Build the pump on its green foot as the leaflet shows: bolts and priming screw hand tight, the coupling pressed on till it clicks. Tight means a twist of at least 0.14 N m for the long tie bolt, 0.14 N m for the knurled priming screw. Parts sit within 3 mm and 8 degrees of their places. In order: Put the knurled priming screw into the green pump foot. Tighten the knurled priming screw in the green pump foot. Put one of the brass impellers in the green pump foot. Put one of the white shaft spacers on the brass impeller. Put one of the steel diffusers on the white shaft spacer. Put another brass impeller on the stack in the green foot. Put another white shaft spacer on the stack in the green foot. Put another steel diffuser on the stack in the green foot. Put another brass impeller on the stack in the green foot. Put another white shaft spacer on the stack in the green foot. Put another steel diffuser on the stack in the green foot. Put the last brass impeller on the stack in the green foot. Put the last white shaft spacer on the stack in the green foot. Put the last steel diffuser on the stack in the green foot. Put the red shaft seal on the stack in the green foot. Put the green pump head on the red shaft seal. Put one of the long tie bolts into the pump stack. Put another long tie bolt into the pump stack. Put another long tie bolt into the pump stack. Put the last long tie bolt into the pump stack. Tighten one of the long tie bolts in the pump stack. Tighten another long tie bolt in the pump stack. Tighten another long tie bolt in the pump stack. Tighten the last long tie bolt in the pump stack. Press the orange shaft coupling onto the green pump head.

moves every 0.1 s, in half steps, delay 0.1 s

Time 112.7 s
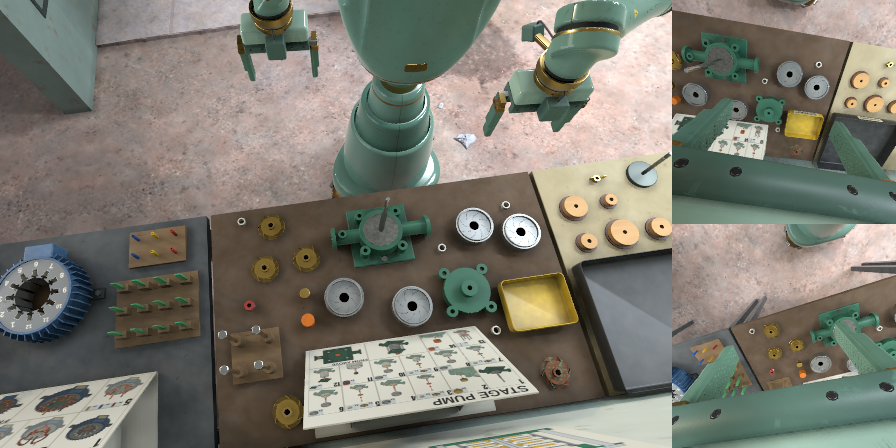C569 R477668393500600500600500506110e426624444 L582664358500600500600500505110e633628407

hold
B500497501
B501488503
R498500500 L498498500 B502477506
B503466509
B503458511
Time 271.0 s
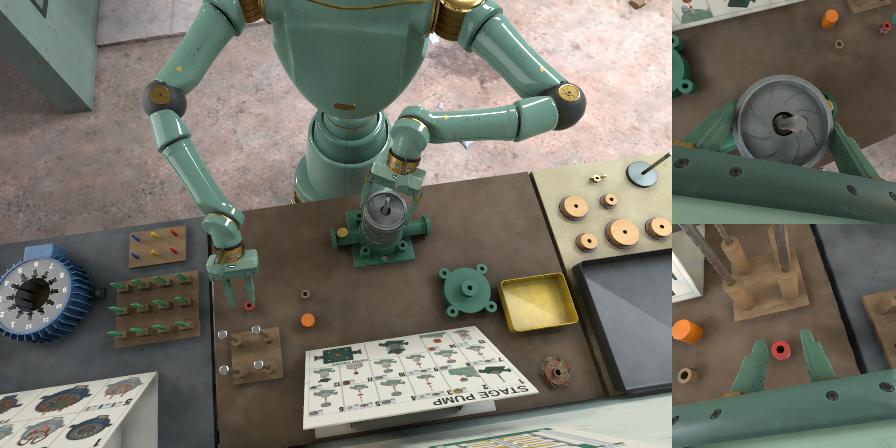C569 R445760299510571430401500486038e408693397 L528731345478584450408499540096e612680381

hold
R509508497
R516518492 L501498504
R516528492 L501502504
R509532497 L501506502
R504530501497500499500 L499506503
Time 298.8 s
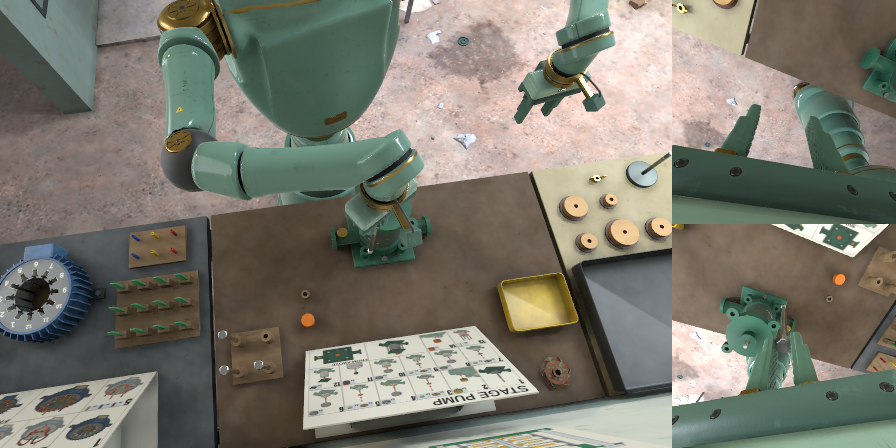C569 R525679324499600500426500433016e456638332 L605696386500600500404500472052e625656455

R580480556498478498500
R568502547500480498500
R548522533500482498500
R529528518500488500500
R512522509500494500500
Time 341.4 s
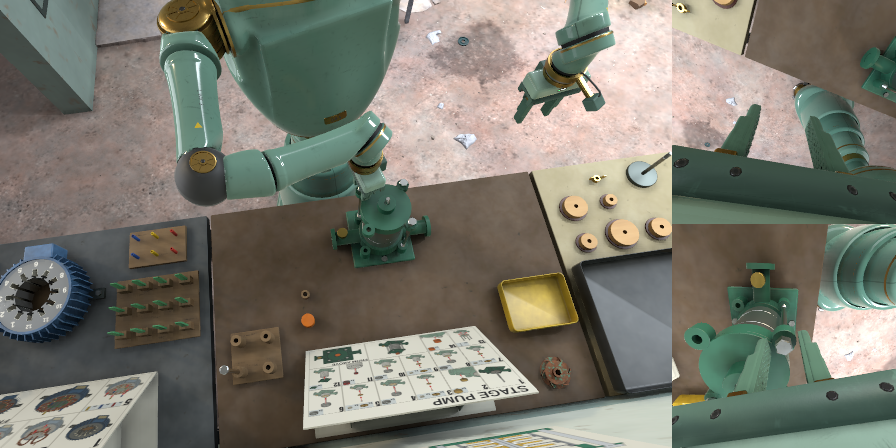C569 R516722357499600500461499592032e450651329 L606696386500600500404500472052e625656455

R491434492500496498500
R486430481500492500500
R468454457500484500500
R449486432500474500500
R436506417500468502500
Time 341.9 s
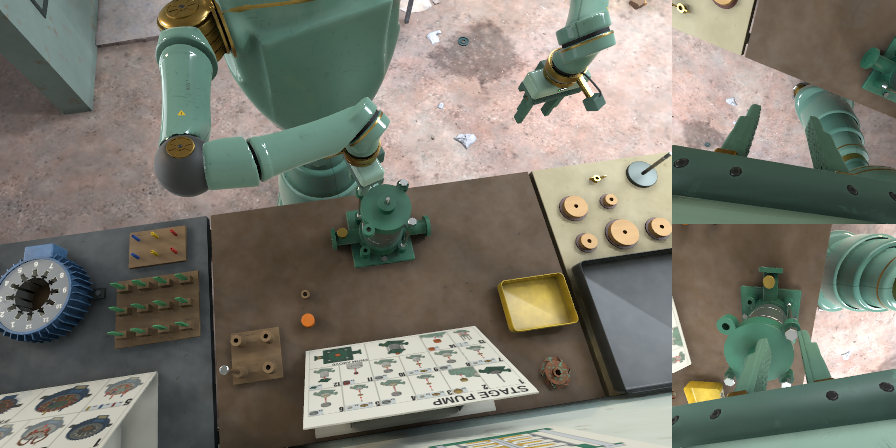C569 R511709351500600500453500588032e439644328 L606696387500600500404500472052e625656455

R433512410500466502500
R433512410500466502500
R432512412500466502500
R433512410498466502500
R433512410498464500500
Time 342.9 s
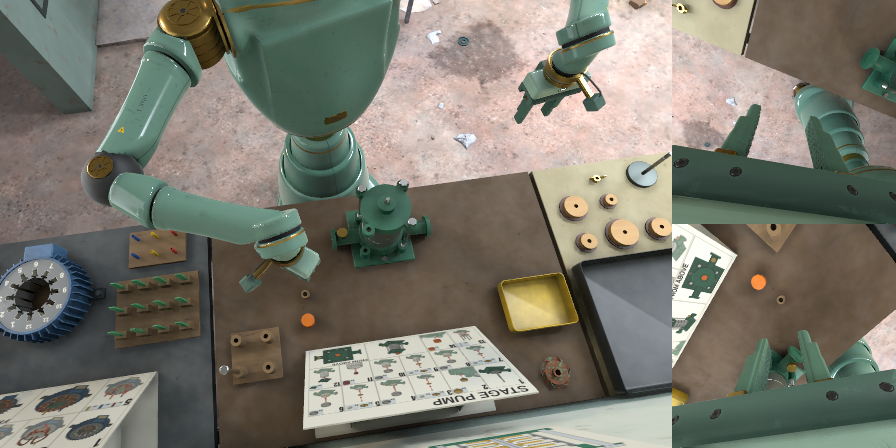C569 R477715304500600501410500544032e409658332 L605696386500600500404500472052e625656455

R433510410498464502500
R435512411500464502500
R435512411500466502500
R435510409498466500500
R437510409498466500500
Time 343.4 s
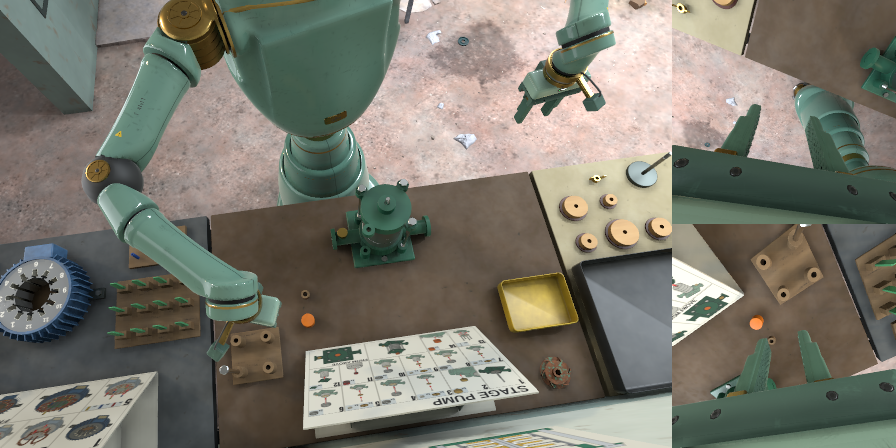C569 R460718280500600501401500513032e409663332 L605696386500600500404500472052e625656455

R440510416498466502500
R446508425498470502500
R462506445498478502500
R477502465498486502500
R492500482
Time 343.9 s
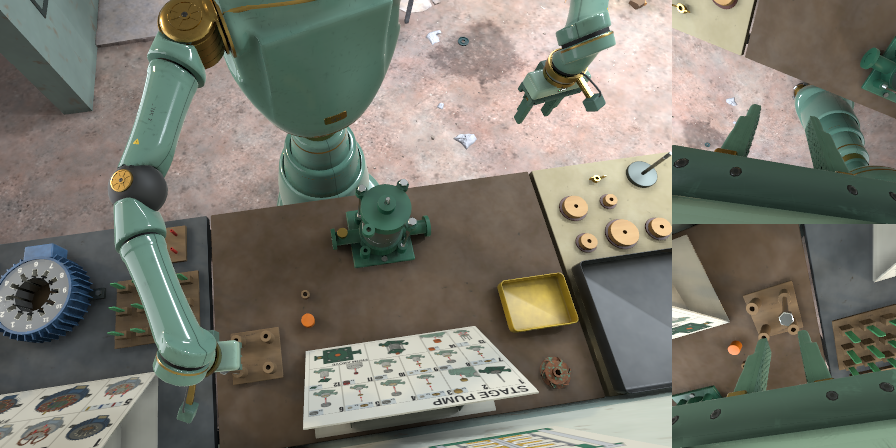C569 R446721262500600501401500488032e421664329 L605696386500600500404500472052e625656455

R500498492498498500500
hold
hold
hold
hold
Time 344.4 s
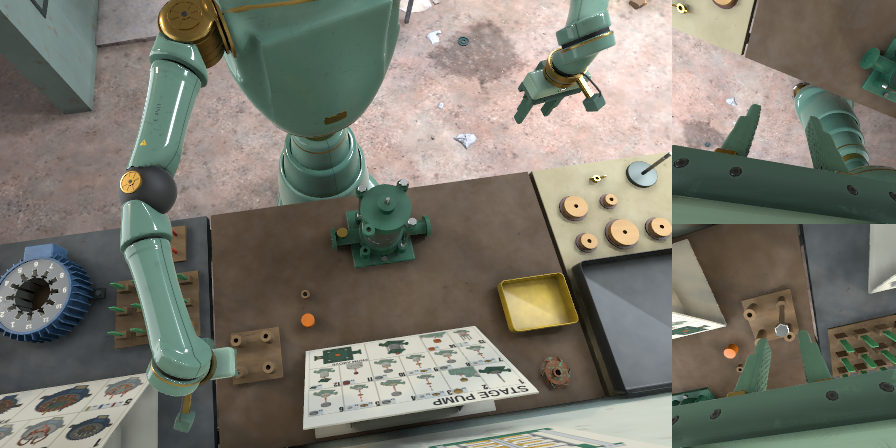C569 R445721260500600500401500486032e422664329 L605696386500600500404500472052e625656455

R502512502500498500500
R504524503500496500500
R504532501500496500500
R504532499500496500500
R502530500
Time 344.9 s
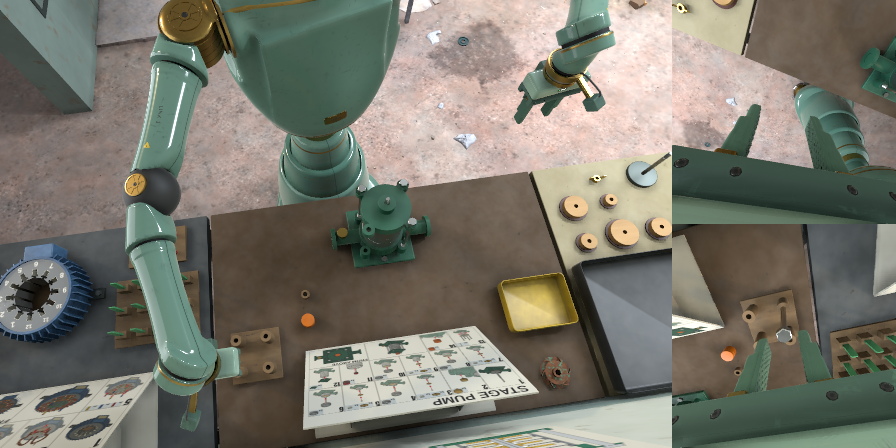C569 R446727260500600501401500484032e424667329 L605696386500600500404500472052e625656455

R500524502
R500514502
R500508500
R500504500
hold
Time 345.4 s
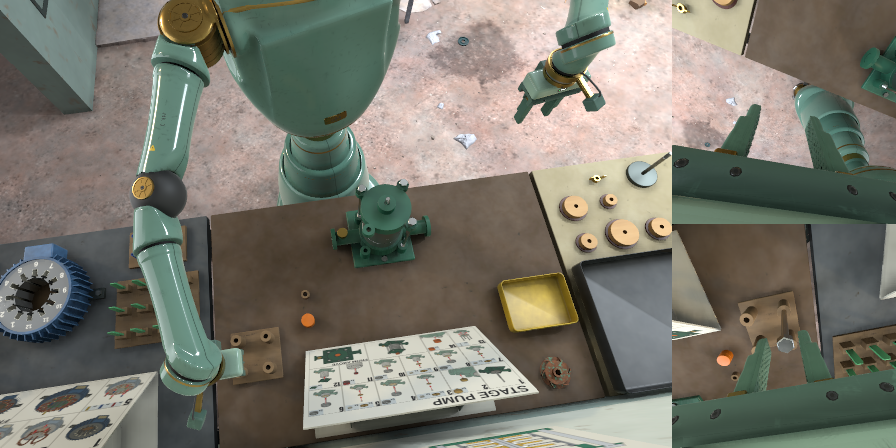C569 R446731260500600500401500483032e425668329 L605696386500600500404500472052e625656455

hold
R498498502500500500468
hold
hold
R500500500
R500490500 L500500500500478500477
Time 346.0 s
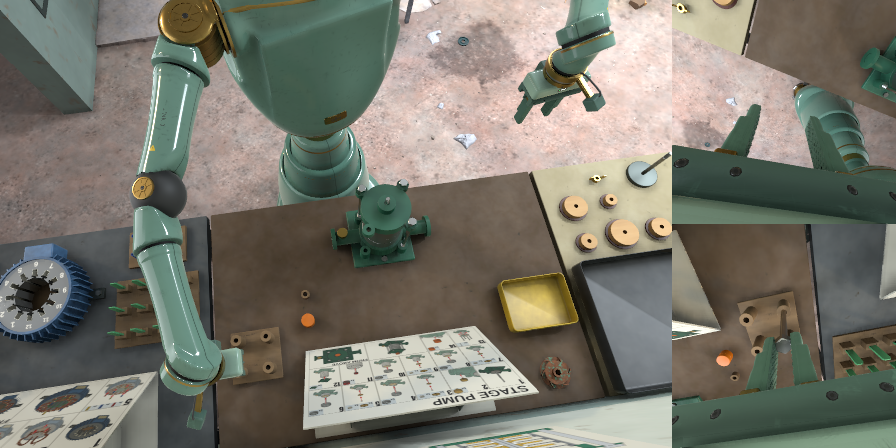C569 R446731260500600501401500483016e425668329 L605696386500600500404500472052e625656455

R500472500 L500500500500438500500
R500442500 L500498502500410500500
R502412502 L500498502500400500500
R507394508 L500498502500398500500
R515390515500498500500 L500500502500398500500
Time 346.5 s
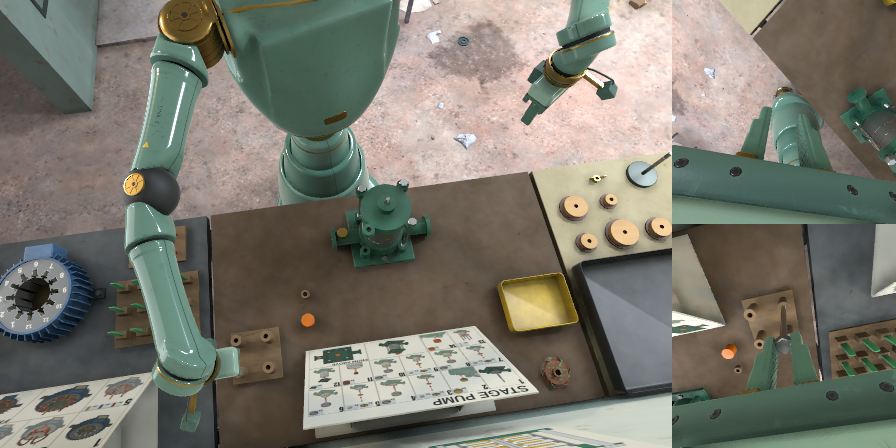C569 R446717260500600500401500483016e422662329 L605696386500600500440500420029e625654455

R532406531500494500500e473458504 L500500502500398498500
R554430554500490500500 L500500502500398498500
R570452574500486498500 L500498500500398500500
R577462580502484498500 L500498500500398500500
R577464581502484498500 L500500502500398500500
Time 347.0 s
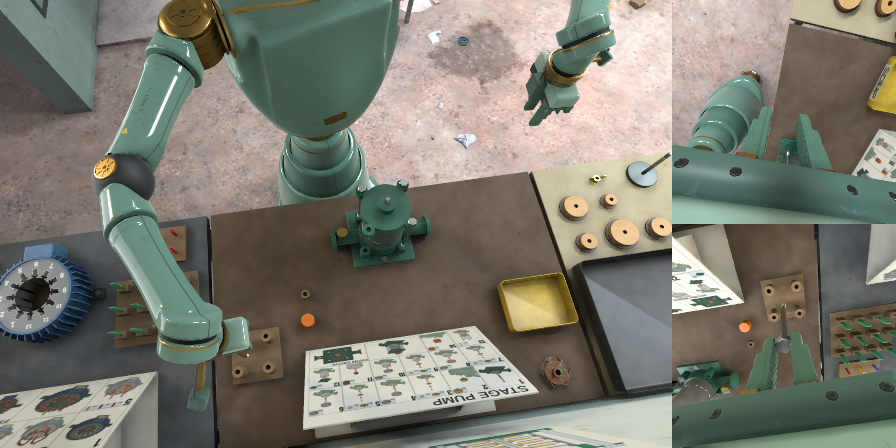C569 R459698273500600499403500475016e414655330 L606696386500600500528500404029e624653456

R579464580502486498500 L500500502500398498500
R579466580502486500500 L500498500500398498500
R579466580502484500500 L498498500500398500500
R579466580502484498500 L498500500500398500500
R579466582500484498500 L500500502500398500500
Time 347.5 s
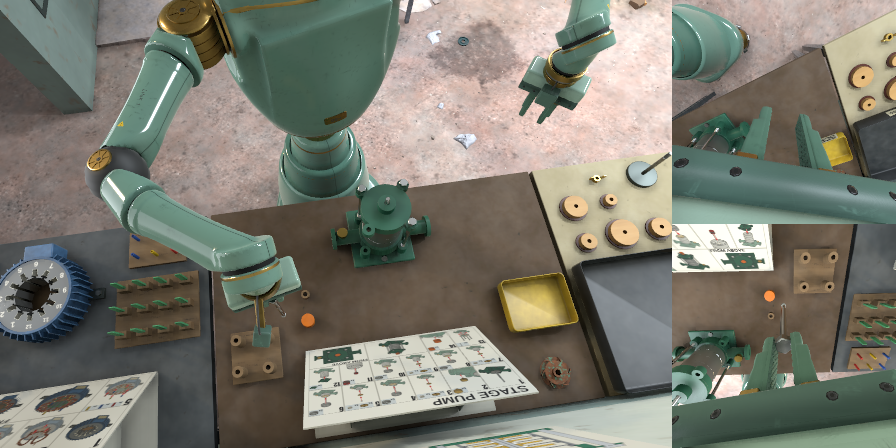C569 R479689293499600500408499462016e418649330 L605696386500600500594500465029e624651456

R579464582500484498500 L500498502500420500500
R579466580502484500500 L500498502500460500500
R579466580502484500500
R579466580500486498500
R577464579500486498500
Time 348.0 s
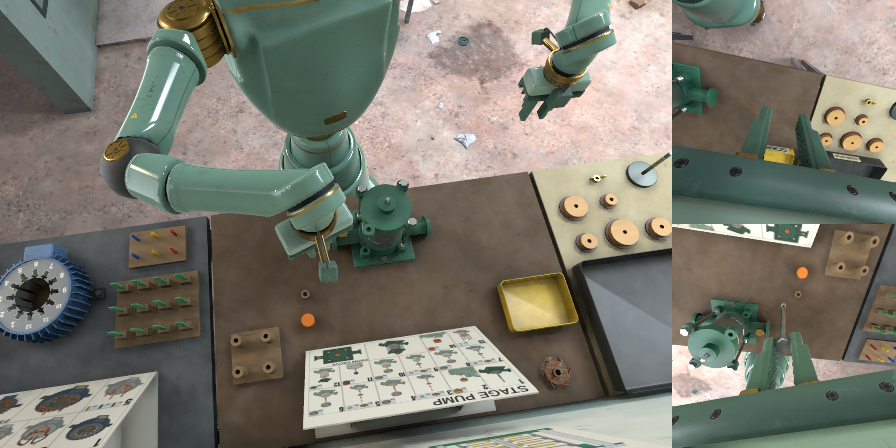C569 R499681314499600500414499449016e430641329 L606696386500600500600500510029e624650456

R577464579500484500500
R573478572500484500500
R563502562500486498500
R546520546502488498500
R525526528500492498500
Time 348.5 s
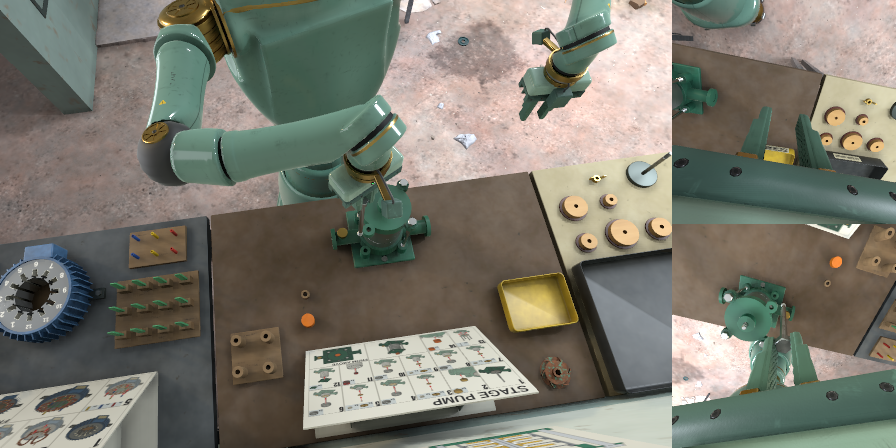C569 R517677332500600500421500439016e446637330 L606696386500600500600500510029e624650456

R510522512500496500500
hold
R500502502
hold
hold
hold
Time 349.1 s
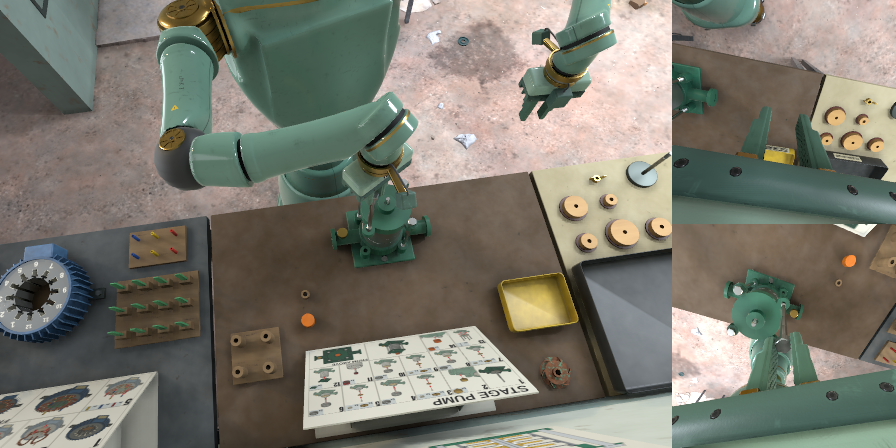C569 R519680335500600500423500436016e447639330 L605696386500600500600500509029e624650456

R500500500502500500500
R500502500
R500504500
R500504500
hold
hold
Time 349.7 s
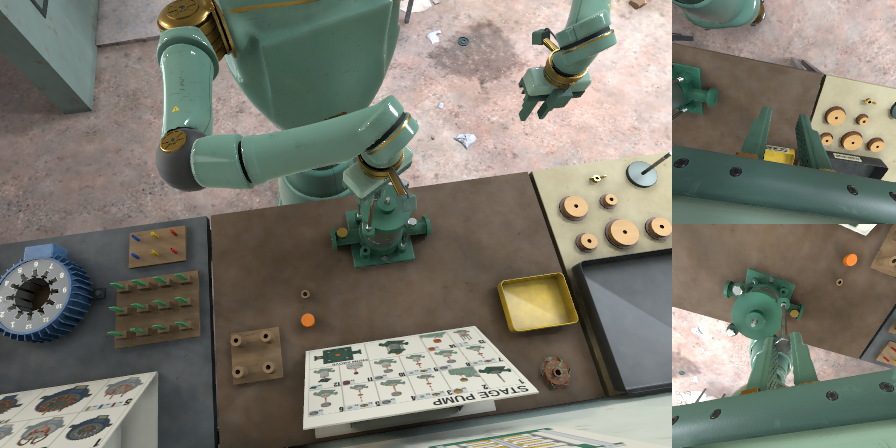C569 R520682334499600501423500436016e448640330 L605696386500600500600500509029e624650456

hold
R498498502
R498500502
R498504502
R498506500
R500508500
R500510500
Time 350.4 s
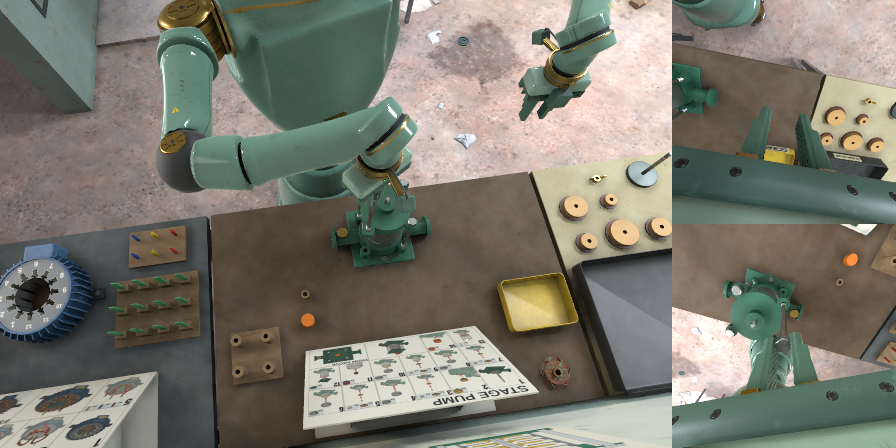C569 R519683334499600501423500436016e447641330 L605696386500600500600500509029e624650456

hold
hold
hold
R500506502
R500514502
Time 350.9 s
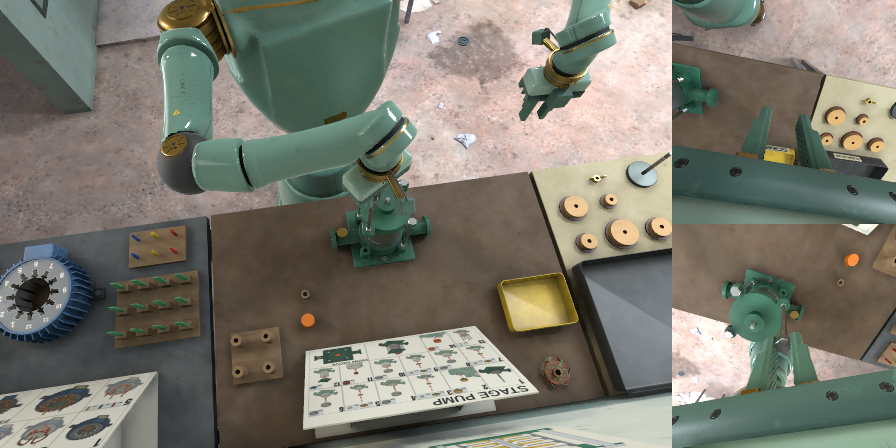C569 R519684334500600501423500436016e447642330 L605696386500600500600500509029e624650456

R500528502
R498542502
R498556502
R500562500
R500562502
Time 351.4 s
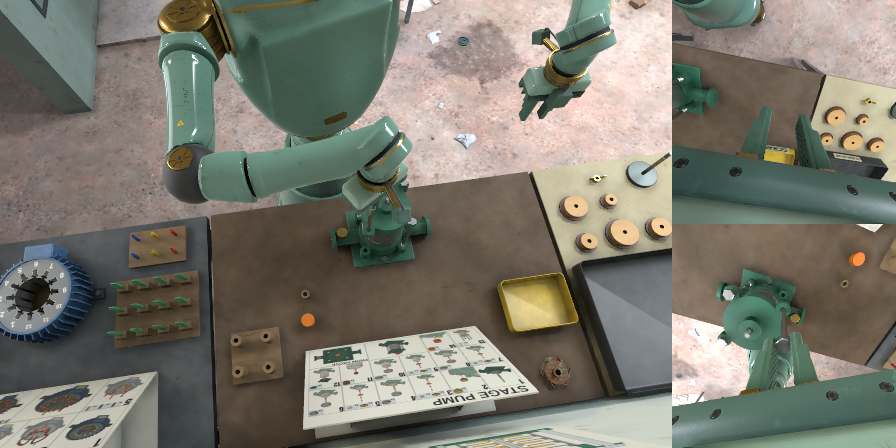C569 R519696334499600501423500437016e447651329 L605696386500600500600500509029e624650456

R500556502
R500548500
R500542500
R500534502
R500526502
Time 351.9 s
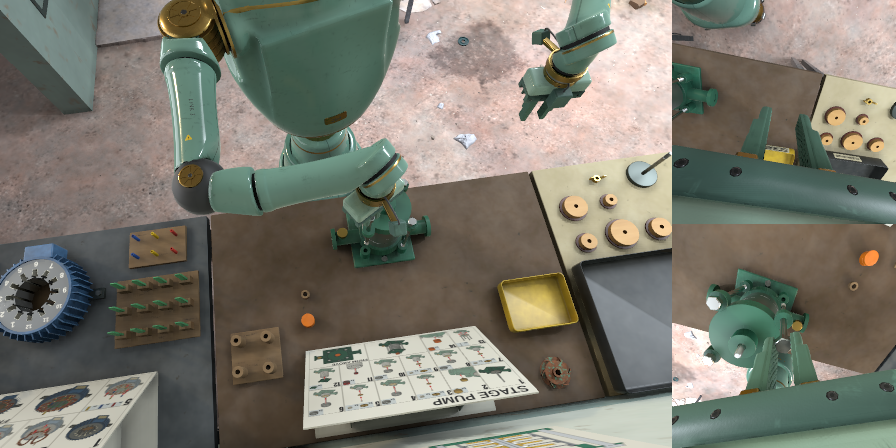C569 R519709334499600501423500437016e447660329 L605696386500600500600500509029e624650456

R500516502
R498508500
R498502500
hold
hold
R502510500500500502500
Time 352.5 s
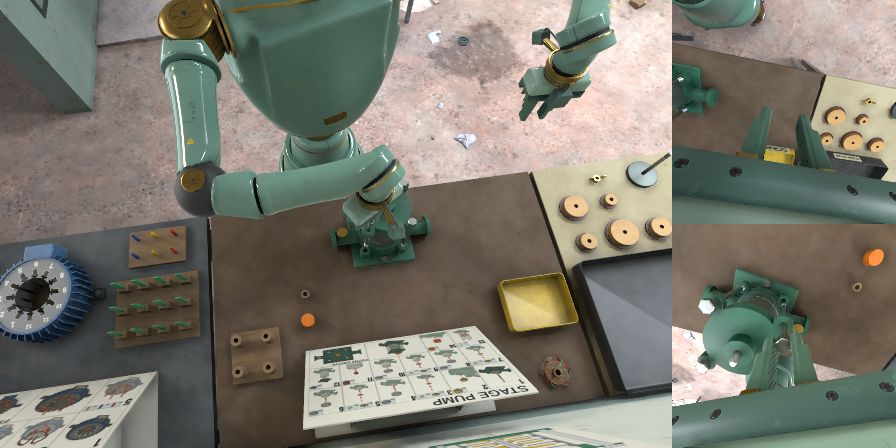C569 R519712334500600501423500437016e446662329 L605696386500600500600500509029e624650456

R502522498502500502500
R502530498
R500530500
R500524500
R500518500
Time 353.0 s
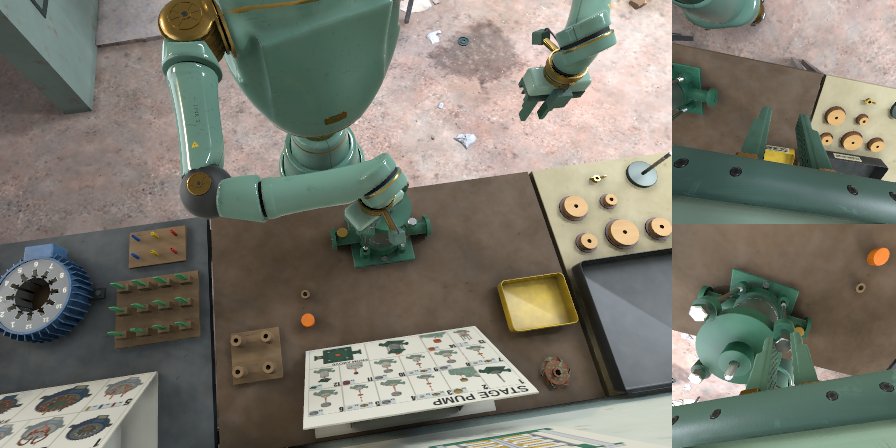C569 R520717334498600502423500437016e447665329 L605696386500600500600500509029e624650456

R500514500
R500514500
R500510500
hold
hold
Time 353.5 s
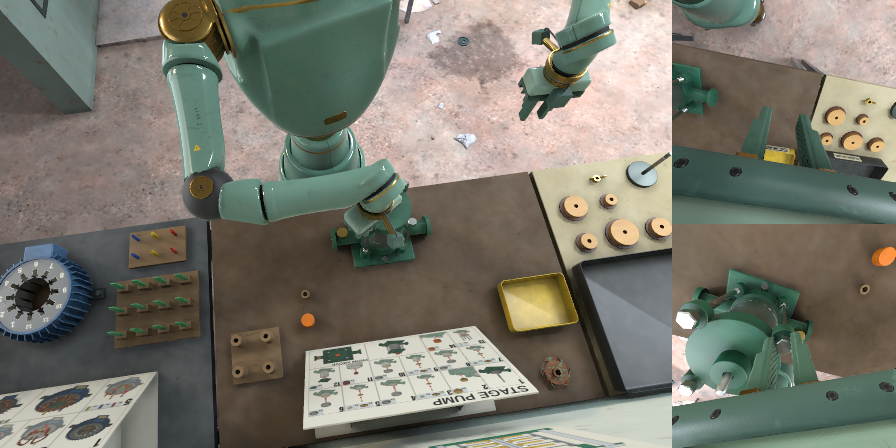C569 R520722334499600502423500437016e447668330 L605696386500600500600500509029e624650456

L485504495500496500500
L466508487500492500500e501492478
L440514475500484500500e500486459
L419518467500480500500
L404522462500478500500
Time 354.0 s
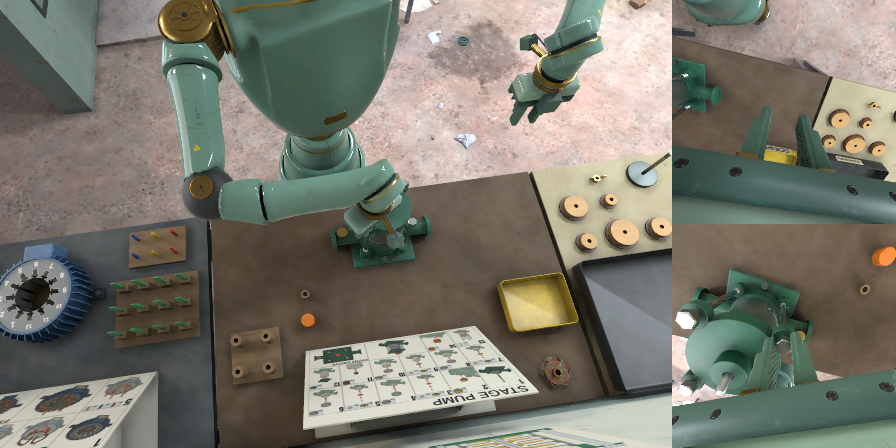C569 R520722334499600502423500437016e447668330 L596699383500600500598500518029e624648448

L402522461498476500500
L400524461498476502500
L400524461500476502500
L400524461500476500500
L402522461500476500500
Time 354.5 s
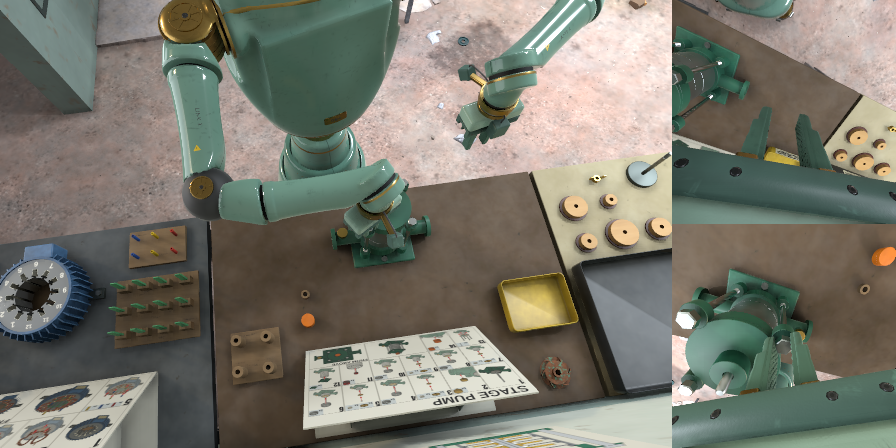C569 R520722334499600502423500437016e447668330 L570705373501600501593499538029e618645424

L402522461498476502500
L402522459498476502500
L408522462498478502500
L418520464498480502500
L440514475498486502500
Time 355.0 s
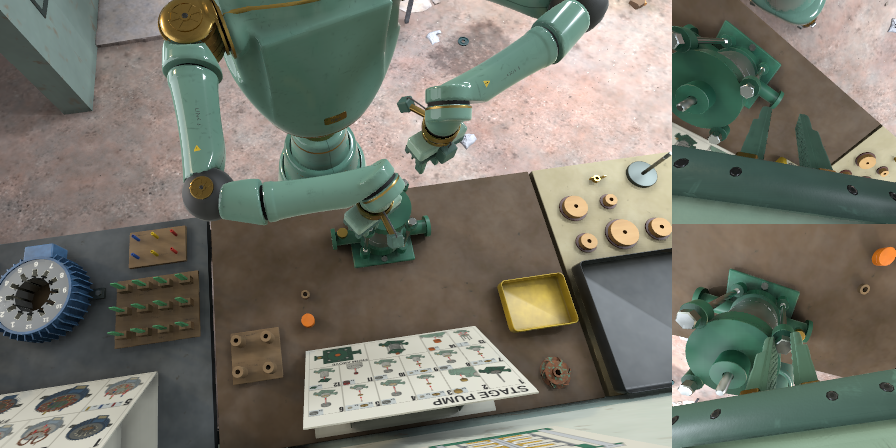C569 R520722334499600502423500437016e447668330 L545711363501600500583499556029e603644401

L462508484500492502500
L481502492500496502500
hold
hold
L502500502
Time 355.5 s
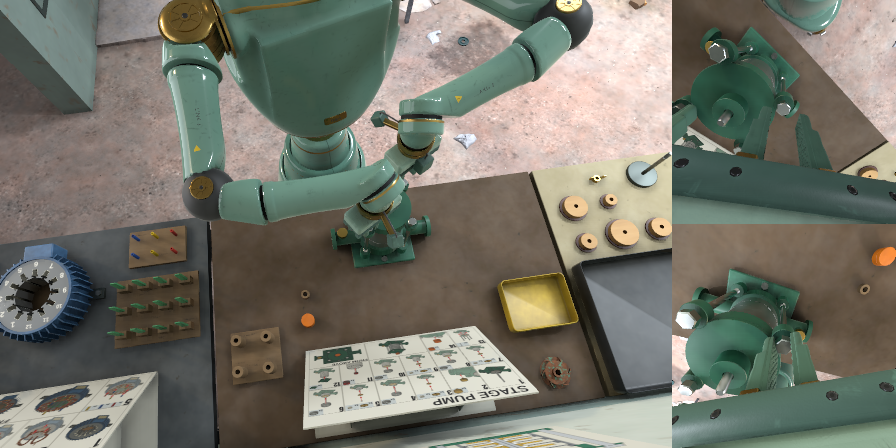C569 R520722334499600502423500437016e447668330 L538712360500600500579500561029e599644397

L502502502
L502514500500498500500e500516498
L500528498500494500500e499522496
L500534498e499524496
L500534500e499526496
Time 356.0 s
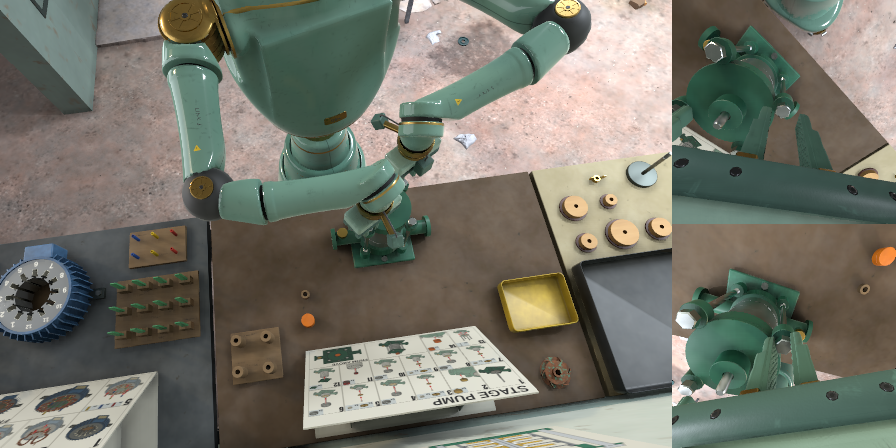C569 R520722334499600502423500437016e447668330 L538716360500600500578500563029e600648397

L502526502
L502516502
R500500502498500498500
R500500502496500497500
R500498502496500497500 L500500500500498500500
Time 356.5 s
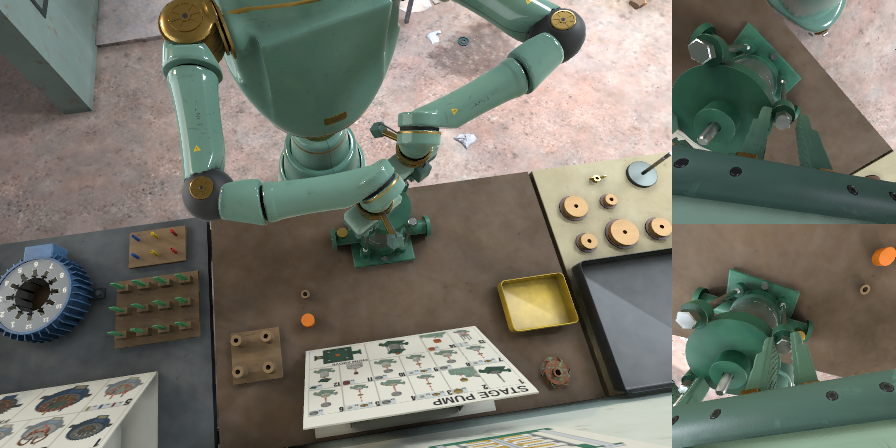C569 R520722334499600501423500437016e447669329 L539721360500600500578500563029e600651396

hold
hold
L500498502500500500471
hold
hold
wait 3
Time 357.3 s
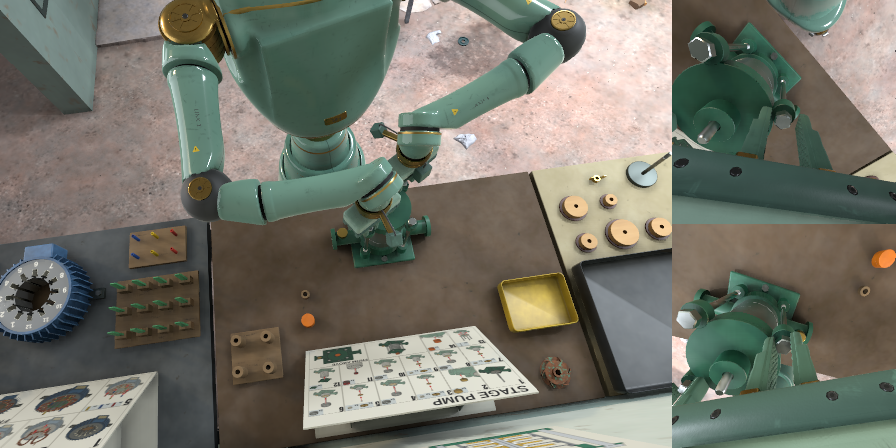C569 R520722334500600500423500437016e446669329 L539721360500600500577500564026e600651396

hold
hold
R500500502500506500500 L500500502500508498500
R500500502500540500500 L500500502500546498500
R500500502498576498500 L500502502500586500500
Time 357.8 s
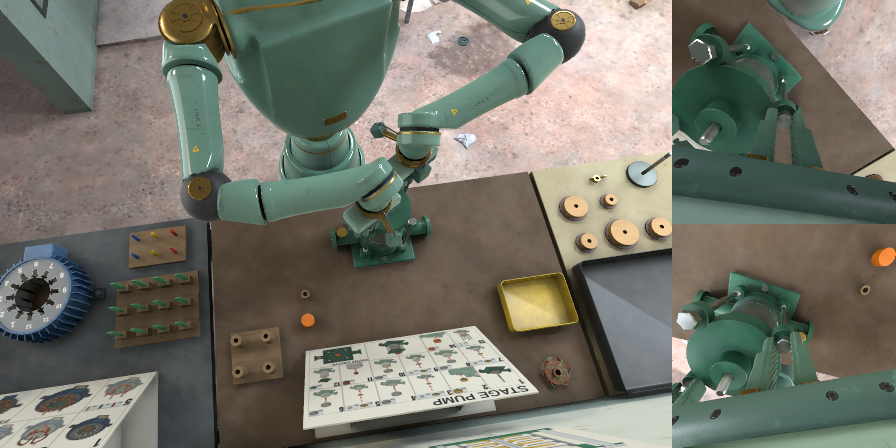C569 R520722334500600500416500446016e447668329 L538721360500600500585500553016e600652396

R499502504498594498500 L499502504500606500500
R499502504500596500500 L501502504500610500500
R499502504500596500500 L501502504502610500500e503538505
R499502504500598498500 L501502504502610500500
R499502504500598498500 L501502504502612500500
